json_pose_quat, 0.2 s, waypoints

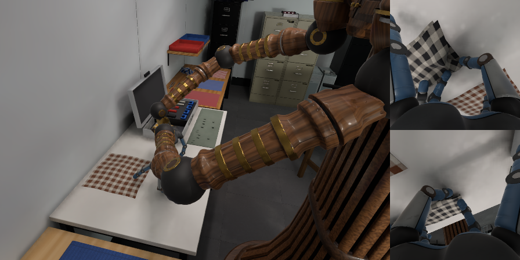R 618 -266 852, -29 -9 -95, -90 -29 31, 23, tips 0 -21 179, 146 0 158, 0 21 179, -146 0 158. L 612 -55 843, 0 0 -100, 1 100 0, 36, tips 0 28 179, 145 0 159, 0 -28 179, -146 0 158. Base. Camera 363 699 1640, 14 -84 -53, -98 -20 6
{"right": {"position": [0.618, -0.266, 0.852], "rotation": [0.126, 0.799, -0.581, -0.092], "gripper": 0.023, "thumb": [0.000, -0.021, 0.179], "index": [0.146, 0.000, 0.158], "middle": [0.000, 0.021, 0.179], "ring": [-0.146, 0.000, 0.158]}, "left": {"position": [0.612, -0.055, 0.843], "rotation": [0.001, -0.004, -1.000, 0.002], "gripper": 0.036, "thumb": [0.000, 0.028, 0.179], "index": [0.145, 0.000, 0.159], "middle": [0.000, -0.028, 0.179], "ring": [-0.146, 0.000, 0.158]}, "base": [0.000, 0.000, 0.000]}

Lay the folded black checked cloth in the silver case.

{"right": {"position": [0.620, -0.266, 0.854], "thumb": [0.000, -0.022, 0.178], "middle": [0.001, 0.022, 0.178]}, "left": {"position": [0.612, -0.056, 0.843], "index": [0.146, 0.000, 0.158], "ring": [-0.146, 0.000, 0.157]}}
